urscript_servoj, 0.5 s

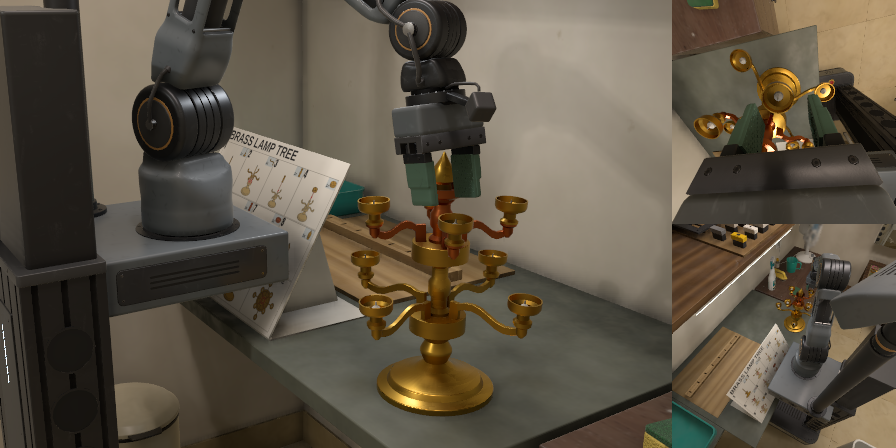R joints 70 14 109 -4 46 -156, 209 -426 300, 2 -20 -98, -100 1 -3, 54. Torso joints 575. Base. Camera -419 -1150 533, 53 80 -28, 84 -55 1
servoj([1.2143, 0.2417, 1.8968, -0.0668, 0.8019, -2.7258])
rq_move(109)
set_torso([0.575])
set_base([0.000, 0.000, 0.0000])

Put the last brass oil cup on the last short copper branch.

servoj([1.3576, 0.0779, 1.9674, -0.0245, 0.8906, -2.8963])
set_base([0.000, 0.000, -0.0004])
